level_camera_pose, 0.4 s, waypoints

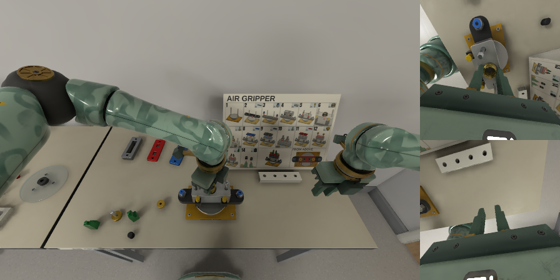R 321 450 207, 0 100 0, 100 0 1, 23. L 1 463 232, 0 100 0, 50 0 87, 28. Base. Head 0 48. Camera 592, 0 74 67, 100 0 0
R580613302500600500600500501023 L500616308500600500550500587028 B500500500 E500500

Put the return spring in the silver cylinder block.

L500617308500600500550500587018
